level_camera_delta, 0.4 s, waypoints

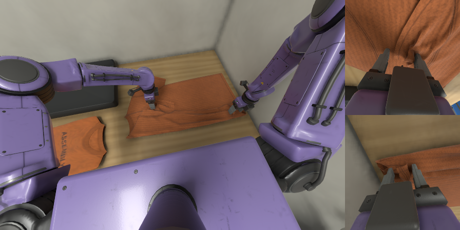R 362 594 293, 0 100 -1, -97 0 -25, 50. L -120 600 354, 0 100 0, 14 0 -99, 69. Base. Head -12 66. Camera 1425, 0 91 41, 100 0 0

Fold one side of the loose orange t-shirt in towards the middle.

R500504500501500500500 L500504500500500500500 B499500500 E502496
